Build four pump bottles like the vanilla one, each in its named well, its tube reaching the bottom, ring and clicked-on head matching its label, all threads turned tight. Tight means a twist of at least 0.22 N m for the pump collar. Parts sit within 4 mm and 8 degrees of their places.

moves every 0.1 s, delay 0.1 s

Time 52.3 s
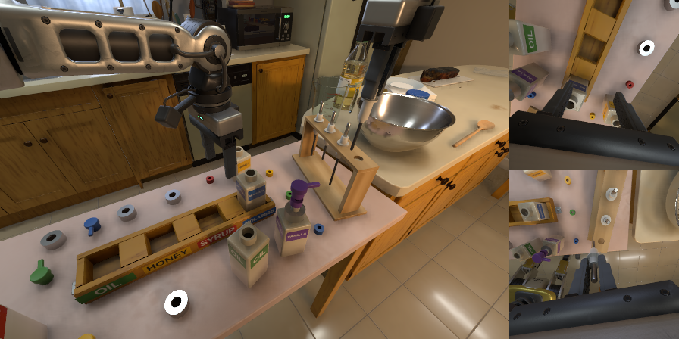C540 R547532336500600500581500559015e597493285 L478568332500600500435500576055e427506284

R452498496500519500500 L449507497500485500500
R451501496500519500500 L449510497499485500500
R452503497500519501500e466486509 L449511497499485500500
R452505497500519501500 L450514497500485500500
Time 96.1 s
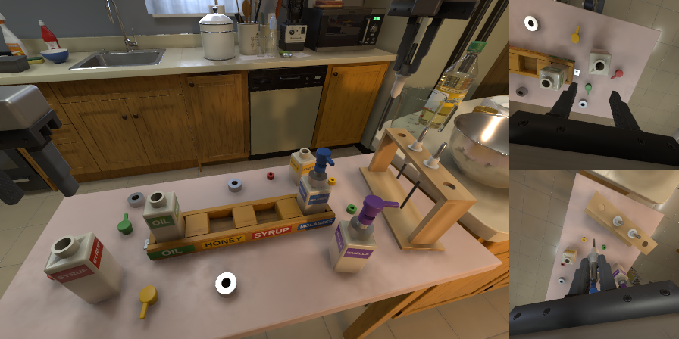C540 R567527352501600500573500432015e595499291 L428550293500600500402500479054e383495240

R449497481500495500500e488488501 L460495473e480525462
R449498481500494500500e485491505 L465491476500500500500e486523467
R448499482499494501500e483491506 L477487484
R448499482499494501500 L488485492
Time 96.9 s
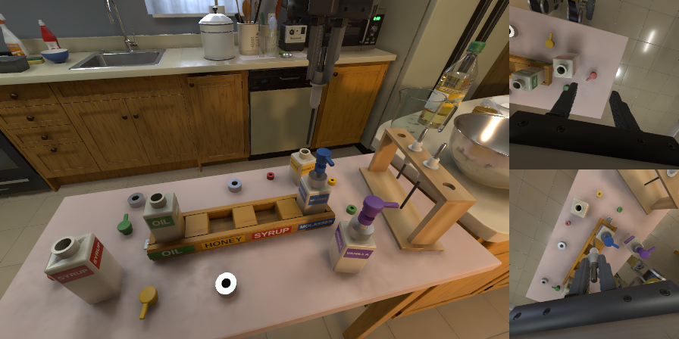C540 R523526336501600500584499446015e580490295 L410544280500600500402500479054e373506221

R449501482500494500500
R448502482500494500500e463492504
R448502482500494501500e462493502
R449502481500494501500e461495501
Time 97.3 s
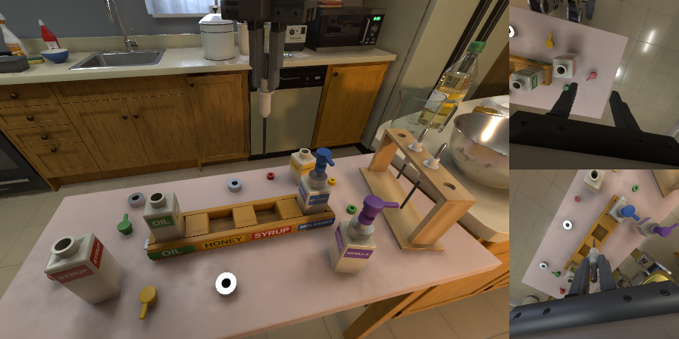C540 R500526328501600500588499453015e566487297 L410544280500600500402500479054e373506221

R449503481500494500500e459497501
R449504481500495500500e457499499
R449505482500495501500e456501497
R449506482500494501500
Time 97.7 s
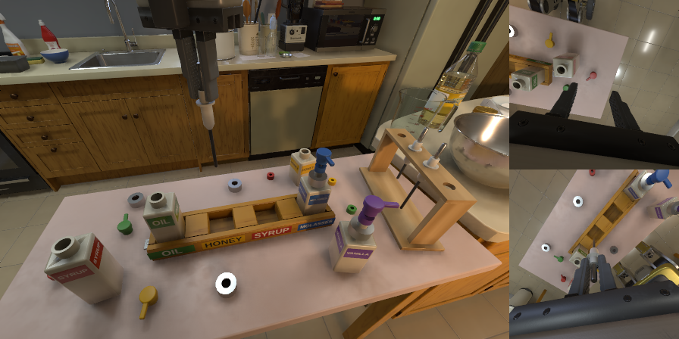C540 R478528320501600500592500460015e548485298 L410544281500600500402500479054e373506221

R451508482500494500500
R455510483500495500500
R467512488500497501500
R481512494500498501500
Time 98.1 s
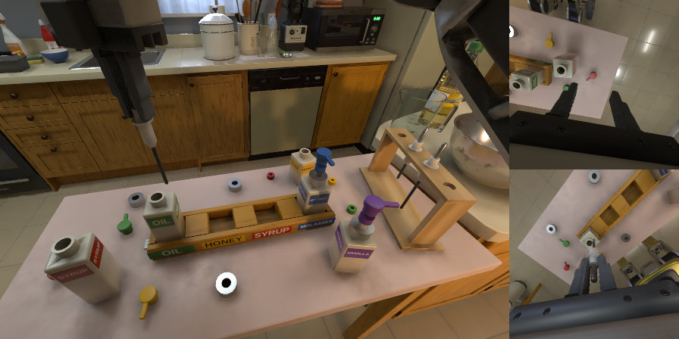C540 R458532313501600500595499468015e528488295 L410544281500600500402500479054e373506221

R493508498
hold
R500500500
hold
R500501500
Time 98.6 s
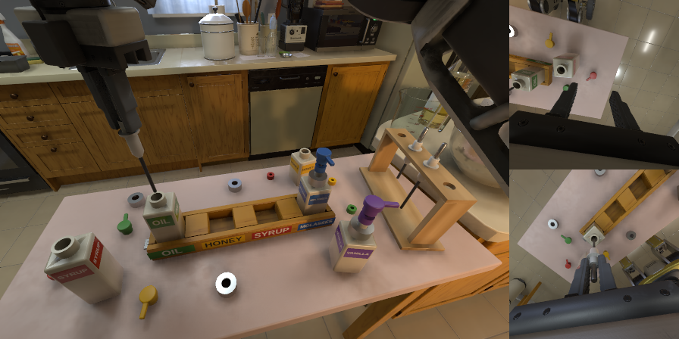C540 R455534312500600500595500469015e524490294 L410544281500600500402500479054e373506221

R500510499
R499522499
R499535500
R500543500
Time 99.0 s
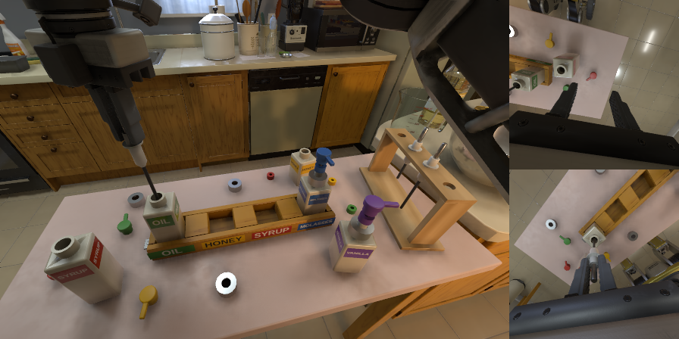C540 R454541312500600500595500469015e525491295 L410544281500600500402500479054e373506221

R501542500
R500535500
R500529500
R500526500
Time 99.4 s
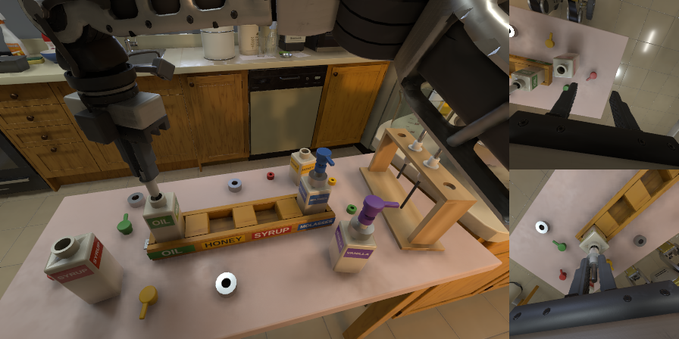C540 R454558312500600500595500469015e526497300 L410544280500600500402500479054e373506221

R500523500
R500519500
R500511499
hold
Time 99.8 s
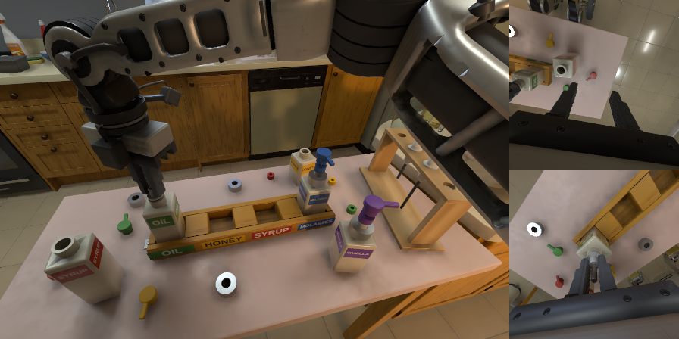C540 R455567311500600500595500469015e525501302 L410544280500600500402500479054e373506221

hold
hold
R500499501500500500515
hold
R500500500
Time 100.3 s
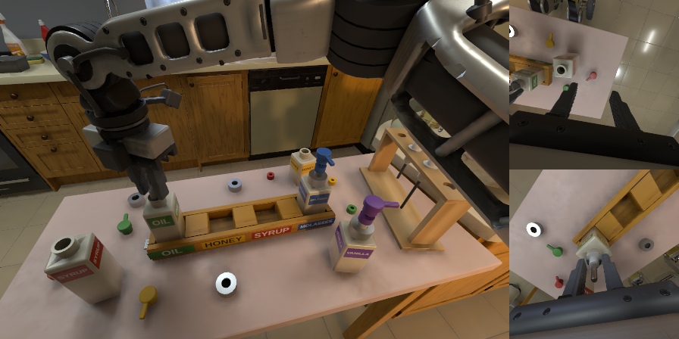C540 R455567312500600500595500469030e525501302 L410544281500600500402500479054e373506221

hold
R500495500 L504499501500499500500
R500484500 L510497501500497500500
R500473500 L520500502500494500500
R501466500 L532508503500491500500
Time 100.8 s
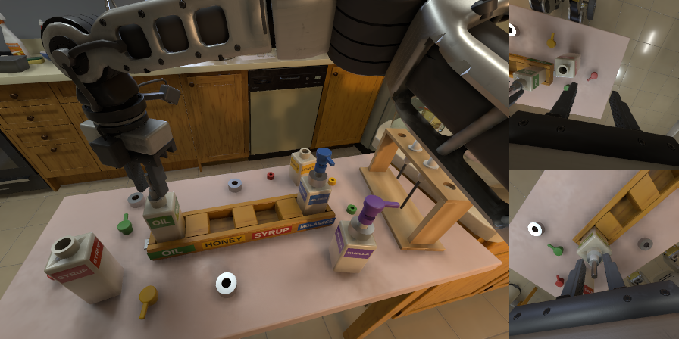C540 R454564311500600500595500469030e526500301 L412543281500600500403500477054e374505222

R510467502500498500500 L541516503500488500500
R525474505500496500500 L544521503500487500500e514479524
R539482507500495500508 L545524504500487500500e517478528
R549487509500493500500 L545526504500487499500e520480531
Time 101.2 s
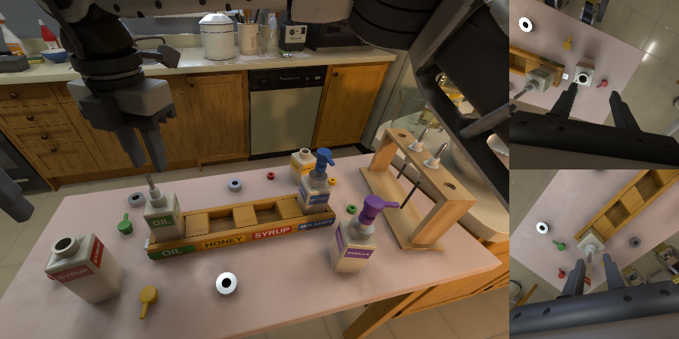C540 R459551312500600500596500471030e531494300 L428549282500600500408500462054e378498230

R553490511500492500500 L544527504500487499500
R555492511500492499500 L543528504500487499500
R555495510500492499500e551498498 L543528504500487500500
R555497511499492499500 L543529504500487500500
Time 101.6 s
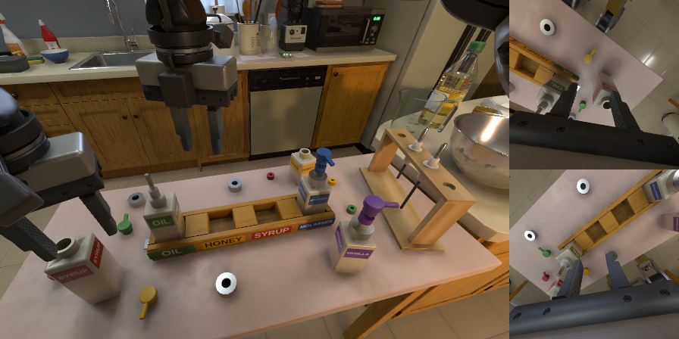C540 R481546317500600501598500482038e552492302 L447561284500600500417500445054e388490245

R556497511499492500500 L542529504500487499500
R556499511500492500500 L542530504500487499500
R555501510500492499500 L541531504501488499500
R555502511500492499500 L540532504501488500500e547502533
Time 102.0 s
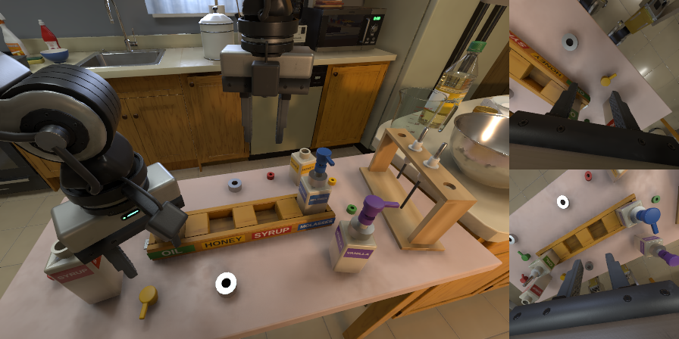C540 R505545321499600500600501494038e575494300 L465573285500600499429499430054e405487262

R555504511500493500500 L537532504500488500500e547505529
R555506511500493500500 L535533503500490499500
R554509510500492499500e537516481 L527529502500492499500
R553512510500492499500e534517480 L515523502500495500500
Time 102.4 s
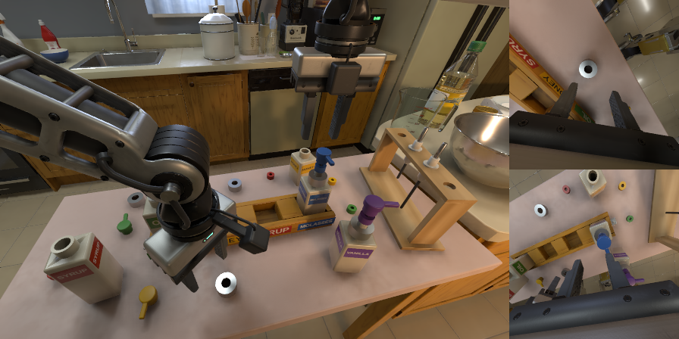C540 R529547326499600500600501505038e593501293 L481587286500600500441500419054e425489275

R552516510500492500500 L507514501
R550523510500493500500
R540532508500494499500 L500501500
R526541505500496499500
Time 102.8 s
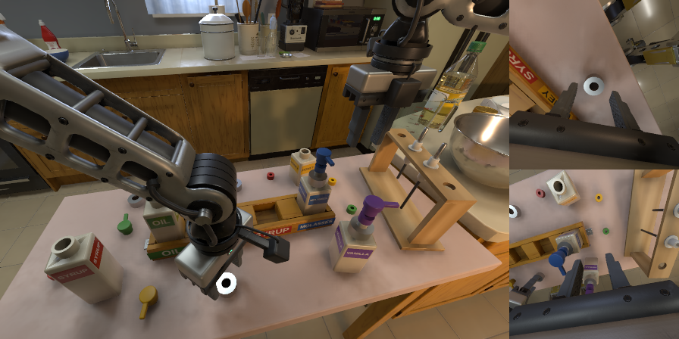C540 R552554330499600500599501517038e607510285 L486594287500600499445499416054e432493279

R514549503
R505554501
R501555500e501512502
R500554500e499511504
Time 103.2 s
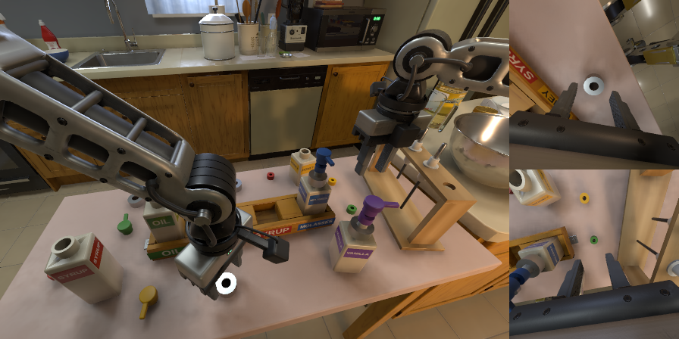C540 R559574331500600500598500520038e612519282 L486594287500600500445500416054e431493279

R499546500e498510505
R500534500
R500519500
R500508500
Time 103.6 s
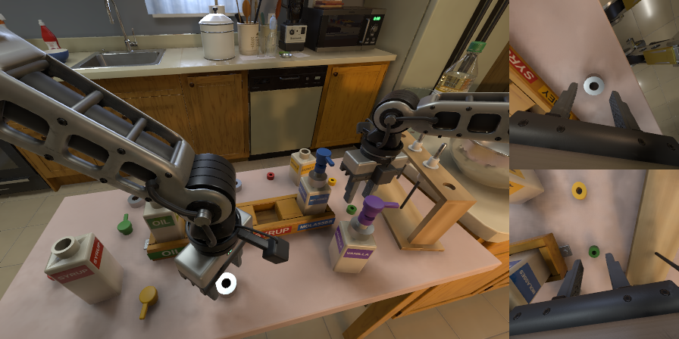C540 R559594331500600500598500520038e611523284 L486595287500600500445500416054e431493279

hold
hold
L500509500
L501517500
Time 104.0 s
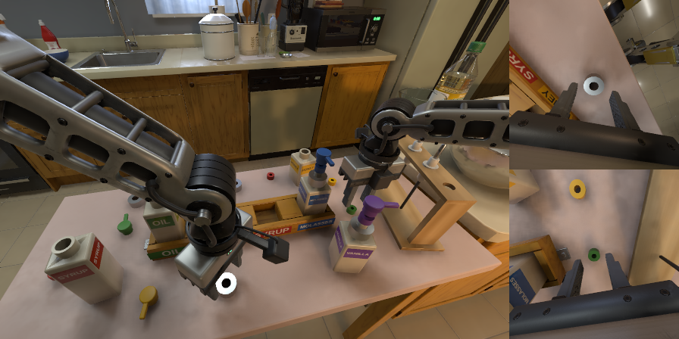C540 R559596331500600500598500520038e611524284 L486595287500600500445500416054e432493279

L501520500
L500518501
L500512500
L500506500501499500478
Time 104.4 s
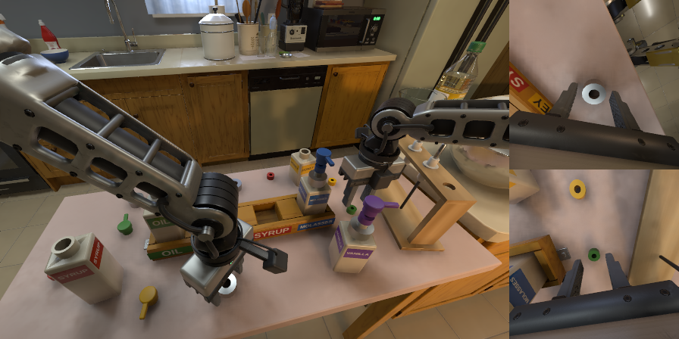C540 R559596331500600500598500520038e611524284 L486602287500600499445499416054e435497282

L500501500
L500498500500500500500
L500498500500501500493
hold
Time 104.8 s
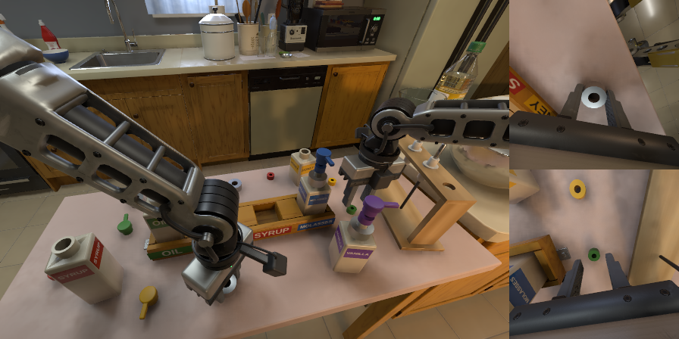C540 R559596331500600500598500520038e611524284 L486603287500600500446500416036e435497282

hold
L500500500500500500504
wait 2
L499489501500499500500
L497477502500497500500
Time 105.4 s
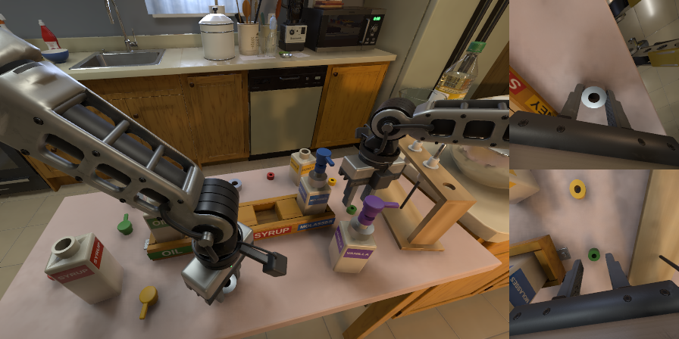C540 R559596331500600500598500520038e611524284 L486603287500600500445500416036e435497282

L491464507500494500500
L486455511500490500500
L482451514500487500500
L479451516499485500500
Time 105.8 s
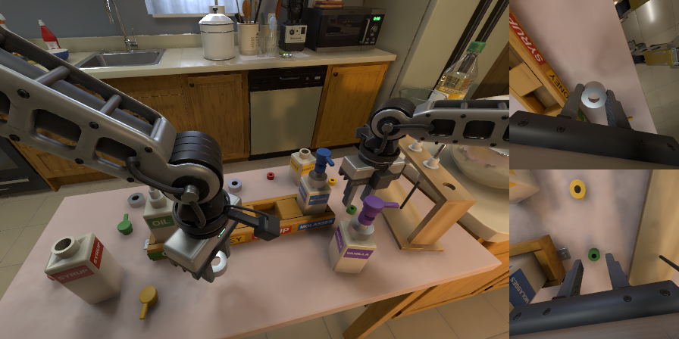C540 R559596331500600500598500520038e611524284 L482586290500600501455501411036e427490276

L476452518499483500500
L475454519500482500500
L474456520500482500500
L474459521500481500500
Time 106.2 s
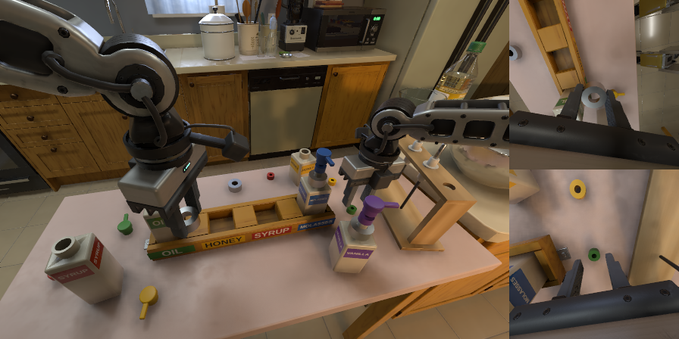C540 R559596331500600500598500520038e611524284 L471566298500600500479500402036e415483266

L473463522500481501500
L473468521500481501500
L475478519500482500500
L478489517500484500500
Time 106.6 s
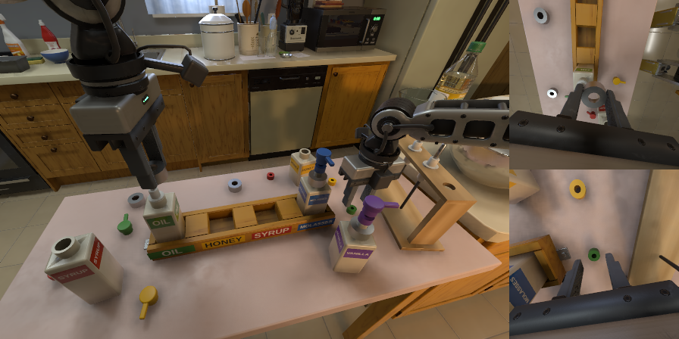C540 R559596331500600500598500520038e611524284 L460550307500600500507500400036e409480259

L485503512500490501500
L493512506500495501500
L498511502
hold
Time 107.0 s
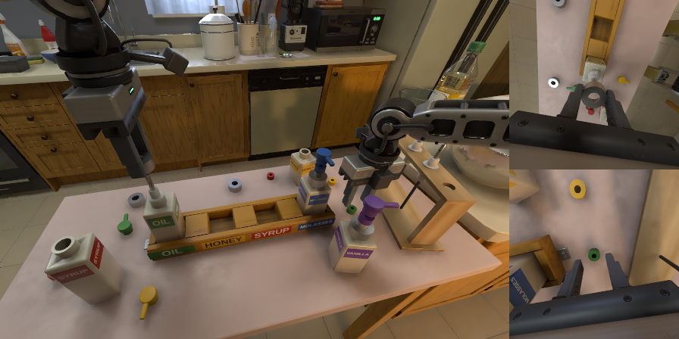C540 R559596331500600500598500520038e611524284 L454552311500600500521500402036e408481259

hold
hold
R500507500 L501508500
R500514500 L502518501
R500517500 L502526501
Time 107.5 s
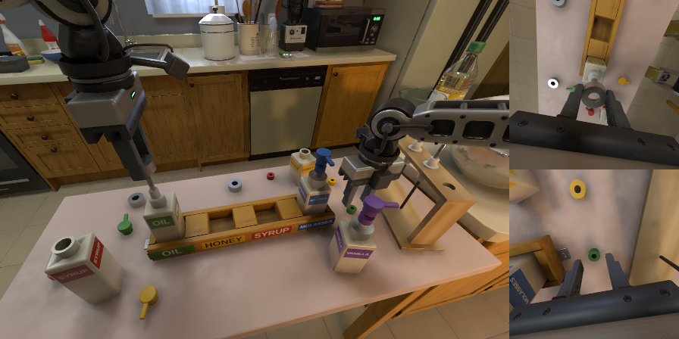C540 R559597331500600500598500520038e611524284 L455554311500600500520500402036e408482259

R500515500 L501528500
R500510500 L500524499
R500505500500500500480 L500519500
R500501500 L500516500
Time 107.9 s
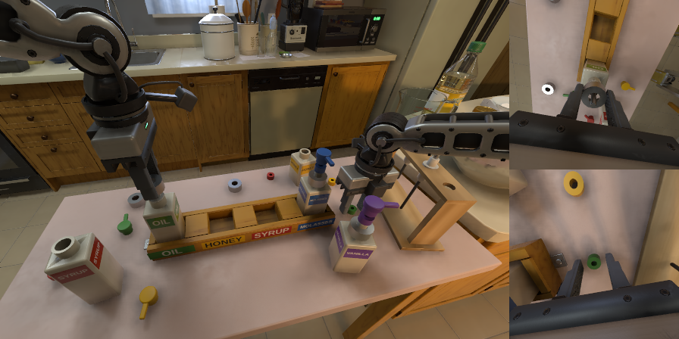C540 R559603331500600500598500520038e610526285 L455565311500600500520500402036e408485263

R500499500 L500514500
R500499500500500500495 L500508500
R500499500
hold
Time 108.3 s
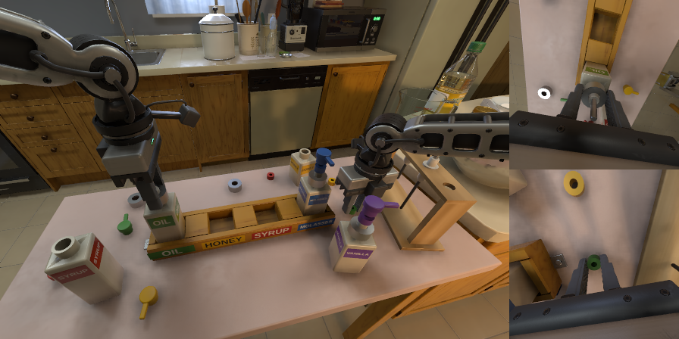C540 R559603331500600500598500520021e610526286 L455570312500600500520500402036e408487265

L500501500500500500500
hold
L500501500500503500500
L500501500500522500500
L499501500500542500500
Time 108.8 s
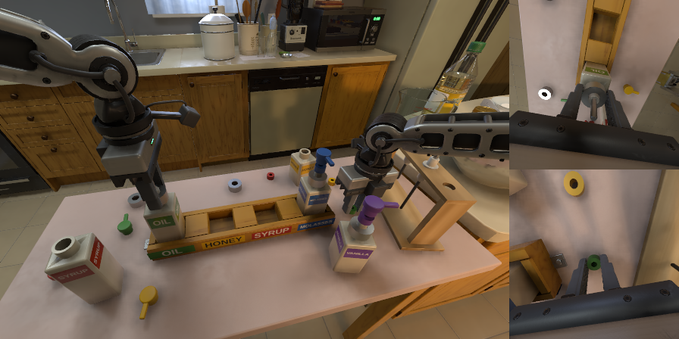C540 R559603331500600500598500520021e610526286 L455570312500600500515500401036e408487265

L499501500500551500500e492511502
L500501500500553500500
L500501500500554500500
L500501501500554500500
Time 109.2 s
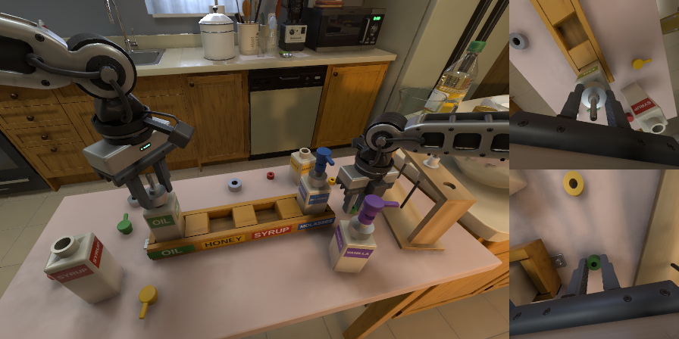C540 R559603331500600500598500520021e610526286 L455570311500600500445500417036e405491266

R500500500 L500501500500554500500
L500501500500554500500
L500501500500554500500e495509502
L500501500500553500500
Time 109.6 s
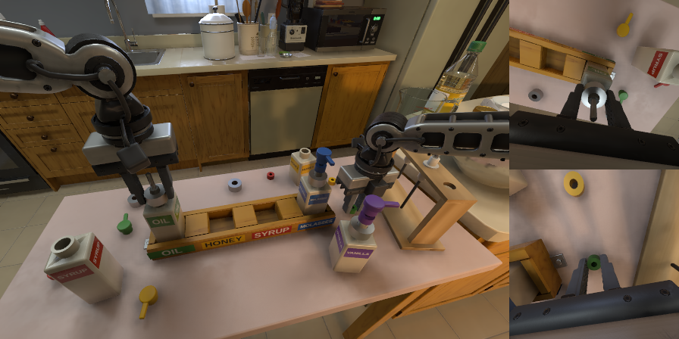C540 R559603331500600500598500520021e610526285 L455570312500600500402500481036e401497267

L500501500500553500500
L501501500500554500500
L501501500500554500500
L501501500500553499500e497508502
